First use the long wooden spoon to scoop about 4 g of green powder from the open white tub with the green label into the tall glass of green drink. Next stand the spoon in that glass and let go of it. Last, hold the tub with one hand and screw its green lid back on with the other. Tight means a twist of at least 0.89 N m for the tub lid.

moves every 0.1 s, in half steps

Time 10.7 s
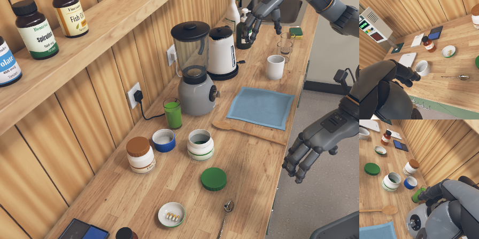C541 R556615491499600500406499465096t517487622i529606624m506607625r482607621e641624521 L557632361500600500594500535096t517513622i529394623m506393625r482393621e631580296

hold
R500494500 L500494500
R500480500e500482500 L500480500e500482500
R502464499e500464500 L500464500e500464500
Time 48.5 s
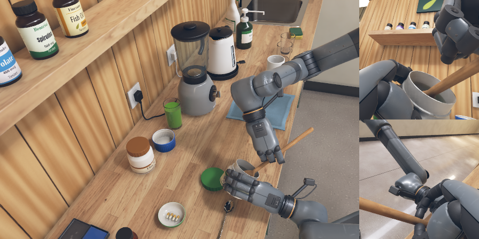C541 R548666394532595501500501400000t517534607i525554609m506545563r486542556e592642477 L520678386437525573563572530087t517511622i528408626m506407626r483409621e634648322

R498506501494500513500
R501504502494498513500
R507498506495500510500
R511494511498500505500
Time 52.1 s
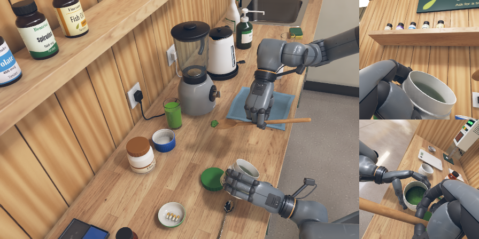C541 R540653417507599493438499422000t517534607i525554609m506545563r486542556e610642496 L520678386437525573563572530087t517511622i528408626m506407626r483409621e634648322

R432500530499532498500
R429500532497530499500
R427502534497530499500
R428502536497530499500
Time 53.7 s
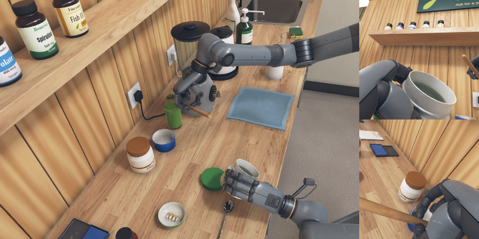C541 R485654445506598480401502484000t517534607i525554609m506545563r486542556e589633483 L520678386437525573563572530087t517511622i528408626m506407626r483409621e634648322

hold
hold
hold
hold
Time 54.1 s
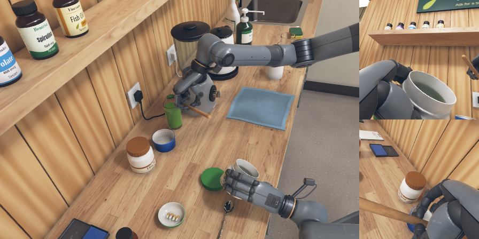C541 R485654445505598481401502484000t517534607i525554609m506545563r486542556e589633483 L520678386437525573563572530087t517511622i528408626m506407626r483409621e634648322

hold
R496498500497504503500
R490498497494510507500
R483496494489520511500
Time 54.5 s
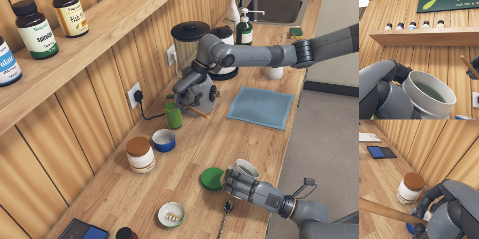C541 R484654445502598478401500488000t517534607i525554609m506545563r486542556e589634483 L520678386437525573563572530087t517511622i528408626m506407626r483409621e634648322

R476494492485526516500
R469492492482530520500
R468490495481534522500
R469488497481534522500
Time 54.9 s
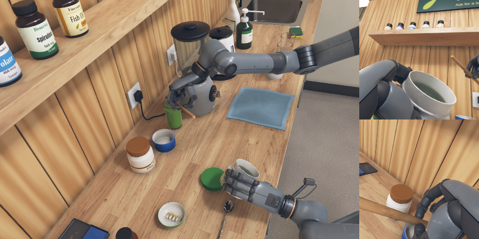C541 R477652443483593467402486511000t517534607i525554609m506545563r486542556e592639480 L520678386437525573563572530087t517511622i528408626m506407626r483409621e634648322

R470488499481534522500
R468488501481534522500
R469486503483534522500
R470484505483534522500
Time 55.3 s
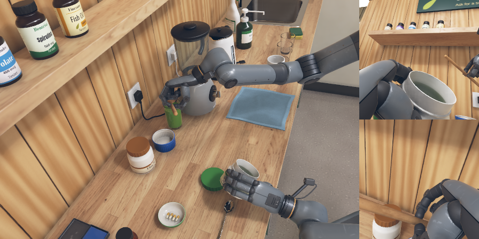C541 R469649444460583462411475538000t517534607i525554609m506545563r486542556e593645473 L520678386437525573563572530087t517511622i528408626m506407626r483409621e634648322

R471482507481534522500
R475482512479534523500
R478482515479534523500
R483480517479532523500
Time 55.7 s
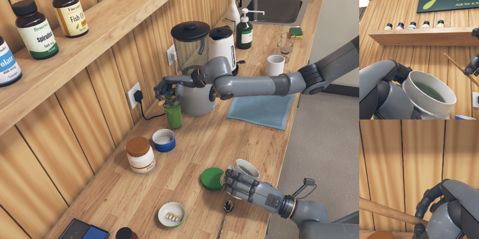C541 R463645447438569463429470563000t517534607i525554609m506545563r486542556e594650463 L520678386437525573563572530087t517511622i528408626m506407626r483409621e634648322

R488478520477530524500
R492476524475530524500
R497476527475528524500
R500480528475528524500e506508470
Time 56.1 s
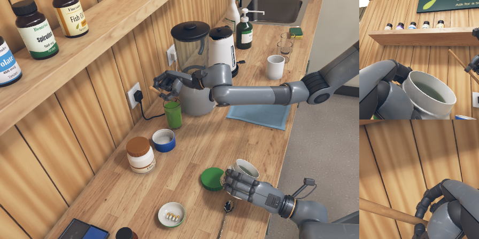C541 R460640451422553467448472580000t517534607i525554609m506545563r486542556e595652454 L520678386437525573563572530087t517511622i528408626m506407626r483409621e634648322

R500480528475528524500
R502482527476526522500
R506486526478524521500
R505490519483518517500
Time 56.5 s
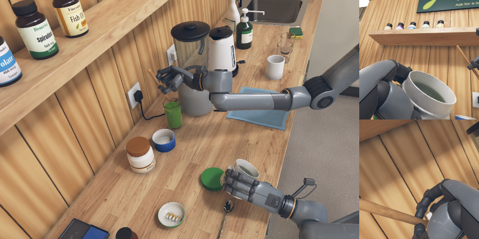C541 R460636458408531478471482594000t517534607i525554609m506545563r486542556e596653449 L520678386437525573563572530087t517511622i528408626m506407626r483409621e634648322

R504494511489510511500
R502496506495506504500
hold
hold
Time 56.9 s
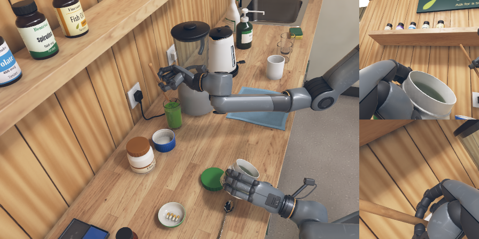C541 R460635460405526482477485596000t517534607i525554609m506545563r486542556e596653448 L520678386437525573563572530087t517511622i528408626m506407626r483409621e634648322

hold
hold
hold
hold
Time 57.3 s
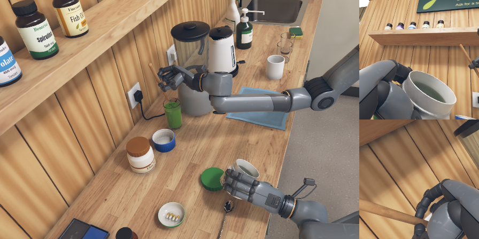C541 R460635460405526482477485596000t517534607i525554609m506545563r486542556e596653448 L520678386437525573563572530087t517511622i528408626m506407626r483409621e634648322

R505498496502494499500
R509496490507488495500
R517496483512480493500
R525496476515472490500
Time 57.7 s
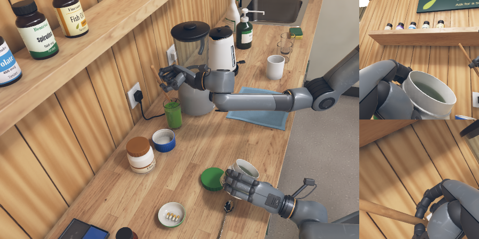C541 R462635457408530475469481593000t517534607i525554609m506545563r486542556e598655449 L520678386437525573563572530087t517511622i528408626m506407626r483409621e634648322

R534496470521464488500e529516553
R541496463527458486500e530510583
R550500457528454483500
R557504453528452483500
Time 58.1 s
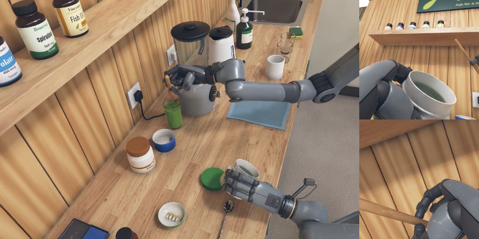C541 R471634449422545456441471575000t517534607i525554609m506545563r486542556e604657464 L520678386437525573563572530087t517511622i528408626m506407626r483409621e634648322

R564506450528450483500
R568508448528450483500
R572508447528452483500e517448605
R575508450528452483500
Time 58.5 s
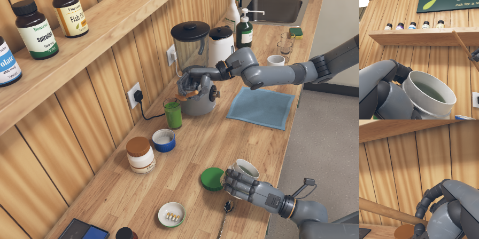C541 R486636437447563443416467542000t517534607i525554609m506545563r486542556e609650486 L520678386437525573563572530087t517511622i528408626m506407626r483409621e634648322

R577508456528452483500
R577506460528452483500
R574502465528452483500
R573500468528452483500
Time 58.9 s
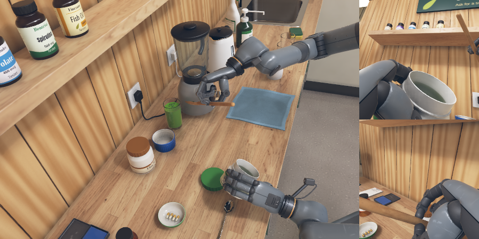C541 R504638427476580445404473503000t517534607i525554609m506545563r486542556e610635502 L520678386437525573563572530087t517511622i528408626m506407626r483409621e634648322

R574498470527452486500
R577498473527450486500
R581498476523450487500
R585496476520448490500
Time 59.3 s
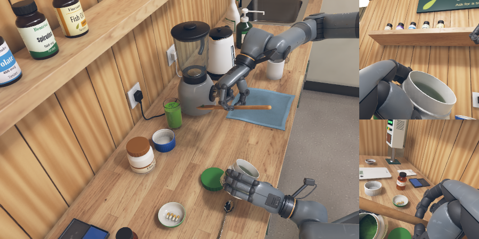C541 R519639421500590456407484468000t517534607i525554609m506545563r486542556e609621509 L520678386437525573563572530087t517511622i528408626m506407626r483409621e634648322

R590496477517446494500
R590498477513446495500
R586498478511446496500
R583498481512444498500
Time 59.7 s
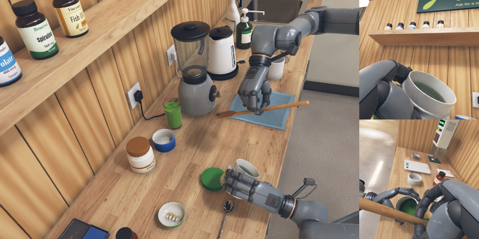C541 R542640416521594472430495429000t517534607i525554609m506545563r486542556e609616511 L520678386437525573563572530087t517511622i528408626m506407626r483409621e634648322

R575494484514444497500
R569494484513444495500
R562496483511446496500
R556498483509448496500
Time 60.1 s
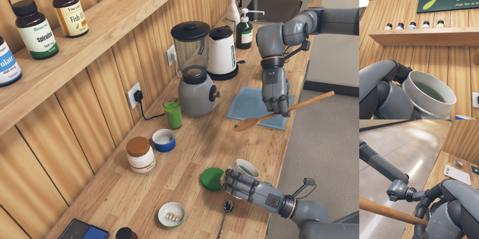C541 R558640413530595492465503406000t517534607i525554609m506545563r486542556e604615508 L520678386437525573563572530087t517511622i528408626m506407626r483409621e634648322

R547504482508454499500
R542512480506460498500
R535516480504468499500
R528518483502476499500
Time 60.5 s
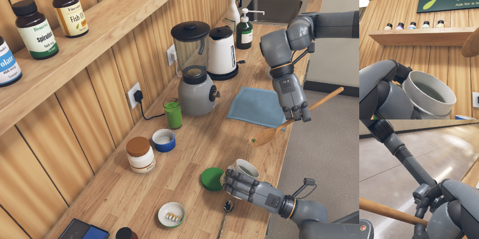C541 R568642409531595506495508400000t517534607i525554609m506545563r486542556e598618503 L520678386437525573563572530087t517511622i528408626m506407626r483409621e634648322

R517516489500484500500
R510510494500492500500
R505504496
hold
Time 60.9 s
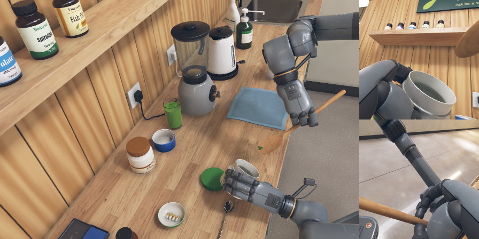C541 R570645407531595509503509400000t517534607i525554609m506545563r486542556e597619501 L520678386437525573563572530087t517511622i528408626m506407626r483409621e634648322

hold
hold
hold
R500500500500498500500
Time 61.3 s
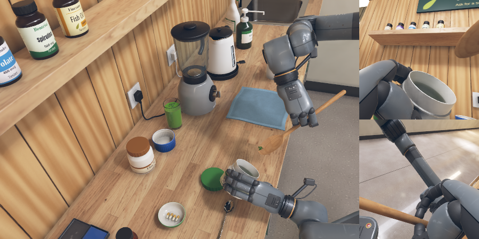C541 R570645407531595509503509400000t517534607i525554609m506545563r486542556e597619501 L520678386437525573563572530087t517511622i528408626m506407626r483409621e634648322

R495500498499498498500
R486502492500498496500
R476508488503498490500
R464516484504498488500
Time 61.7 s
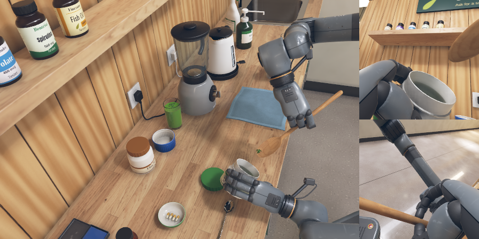C541 R568646406534593510505509401000t517534607i525554609m506545563r486542556e594621498 L520678386437525573563572530087t517511622i528408626m506407626r483409621e634648322

R459520482506498487500
R460522485506498489500
R463522488505500492500
R463524488503502492500
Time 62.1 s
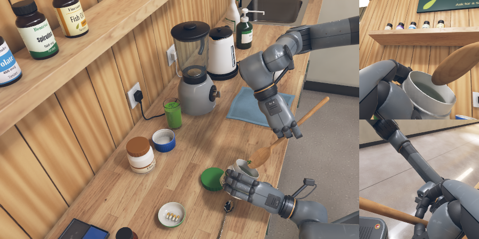C541 R559650403543589514507512401000t517534607i525554609m506545563r486542556e587623489 L520678386437525573563572530087t517511622i528408626m506407626r483409621e634648322

R466524489503500492500
R467524491503500492500
R467524493502500495500
R471524496
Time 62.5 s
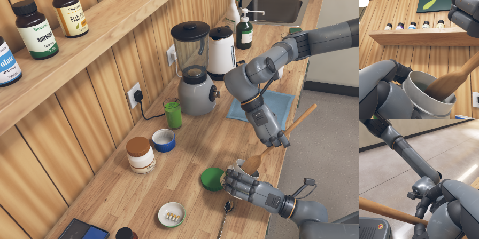C541 R552656401548586516508514401000t517534607i525554609m506545563r486542556e583625481 L520678386437525573563572530087t517511622i528408626m506407626r483409621e634648322

R475522497
R482520498
R484518498
R488514496
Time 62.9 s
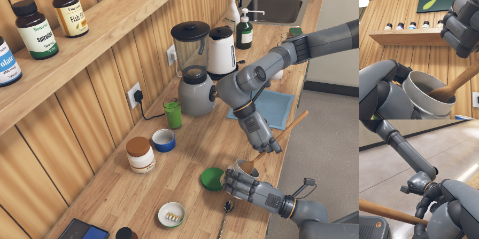C541 R547660400548586516508514401000t517534607i525554609m506545563r486542556e582626478 L520678386437525573563572530087t517511622i528408626m506407626r483409621e634648322

R492512497500500504500
R495510498497500508500
R500510500495500510500
R503510501493500515500
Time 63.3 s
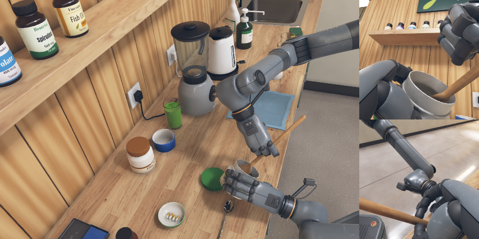C541 R545663399544589514507513401000t517534607i525554609m506545563r486542556e583627478 L520678386437525573563572530087t517511622i528408626m506407626r483409621e634648322

R503510501492500518500
R500510500494500517500
R500512500493500515500
R499510498493500515500
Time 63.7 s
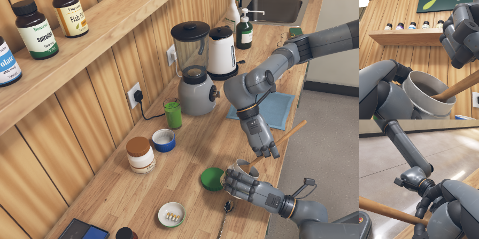C541 R545666399532594510506508401000t517534607i525554609m506545563r486542556e586628483 L520678386437525573563572530087t517511622i528408626m506407626r483409621e634648322

R497508499493500515500
R497508499493500515500
R497508499494500513500
R501506497494500511500
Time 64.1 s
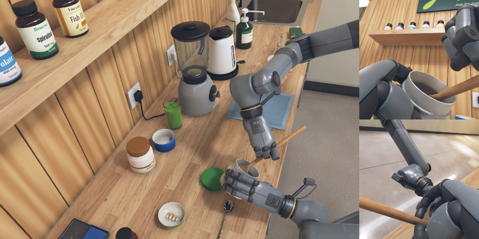C541 R544668399522597505505504400000t517534607i525554609m506545563r486542556e589630486 L520678386437525573563572530087t517511622i528408626m506407626r483409621e634648322

R506500498495500510500
R513494499
R520488501499500503500
R524486501499500503500
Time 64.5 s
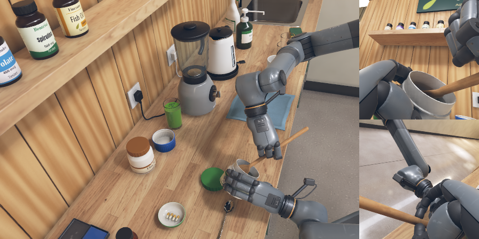C541 R546667399517599503505502400000t517534607i525554609m506545563r486542556e591630489 L520678386437525573563572530087t517511622i528408626m506407626r483409621e634648322

R527486503
R530486506499500503500
R533486509497500503500
R537486512497500503500
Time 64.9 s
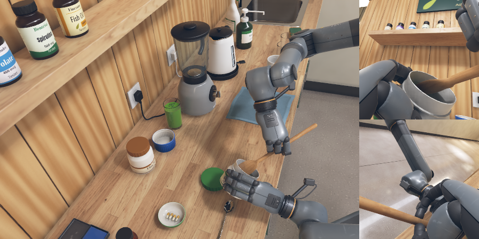C541 R552664400514599502505501400000t517534607i525554609m506545563r486542556e594629493 L520678386437525573563572530087t517511622i528408626m506407626r483409621e634648322

R538484511499500503500e520484531
R539484513500500504500
R540482515498500505500
R541480517498500505500
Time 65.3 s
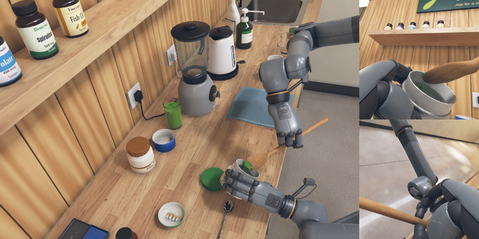C541 R561661403511599501504500400000t517534607i525554609m506545563r486542556e600626500 L520678386437525573563572530087t517511622i528408626m506407626r483409621e634648322

R536482516497500503500
R528488511499500503500
R515494507
R505496502
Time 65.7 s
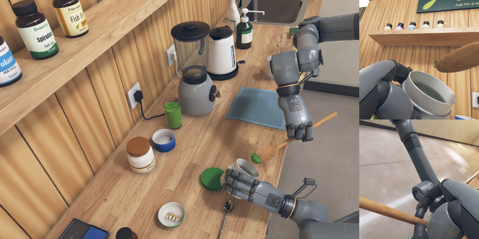C541 R567658405508600500504499400000t517534607i525554609m506545563r486542556e604623505 L520678386437525573563572530087t517511622i528408626m506407626r483409621e634648322

hold
hold
hold
hold
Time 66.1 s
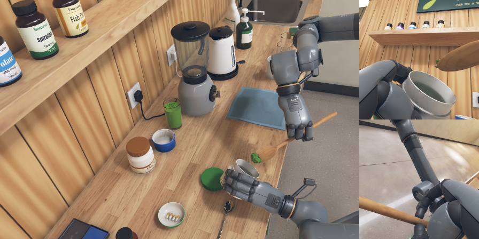C541 R567658405509600500505499400000t517534607i525554609m506545563r486542556e604623505 L520678386437525573563572530087t517511622i528408626m506407626r483409621e634648322

hold
hold
R499498503498504501500
R493498505498508501500
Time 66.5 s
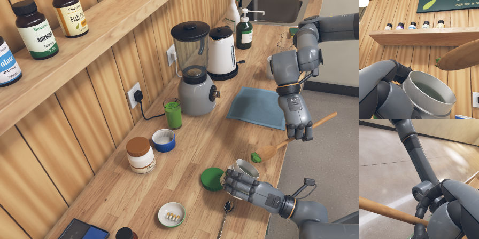C541 R566658405509600499503499400000t517534607i525554609m506545563r486542556e604623505 L520678386437525573563572530087t517511622i528408626m506407626r483409621e634648322

R486496509500516500500
R480492514500524500500
R472490517500530500500
R466490517501534502500
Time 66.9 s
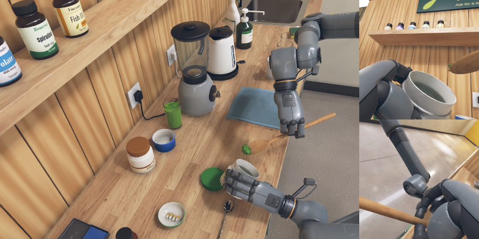C541 R562656408509600498487499401000t517534607i525554609m506545563r486542556e607621508 L520678386437525573563572530087t517511622i528408626m506407626r483409621e634648322

R460490519501536502500
R456490519500538500500
R451490519500538500500
R449490517501536502500
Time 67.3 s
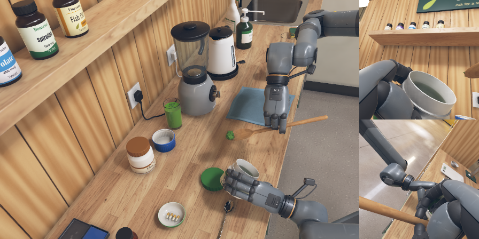C541 R552654412508600495460499409000t517534607i525554609m506545563r486542556e609619509 L520678386437525573563572530087t517511622i528408626m506407626r483409621e634648322

R445490519501536502500
R441492520500536500500
R438494524500536500500
R435498527498534501500
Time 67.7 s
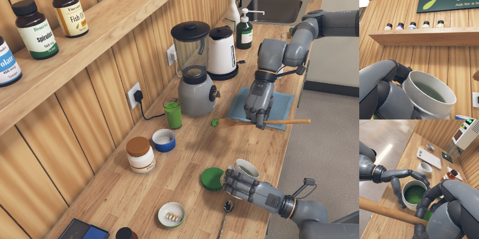C541 R540653417506600494436499423000t517534607i525554609m506545563r486542556e607619508 L520678386437525573563572530087t517511622i528408626m506407626r483409621e634648322

R432500530497532499500
R431502533497532499500
R429502533497532499500
R426504535497532499500
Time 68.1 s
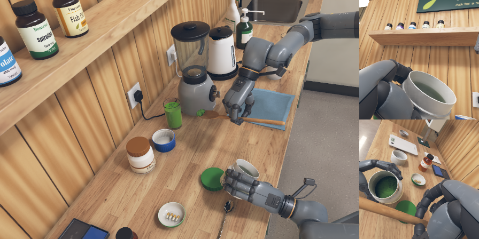C541 R524653424506599490419499441000t517534607i525554609m506545563r486542556e604621506 L520678386437525573563572530087t517511622i528408626m506407626r483409621e634648322

R424504537497530499500
R423504538497530499500
R419502541499532498500
R419504541499532498500
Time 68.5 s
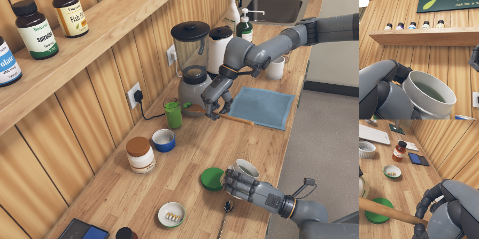C541 R507654432506599486408500461000t517534607i525554609m506545563r486542556e599622501 L520678386437525573563572530087t517511622i528408626m506407626r483409621e634648322

R418502542498530501500
R419502541496530501500
R426500537493532505500
R437498526490532508500
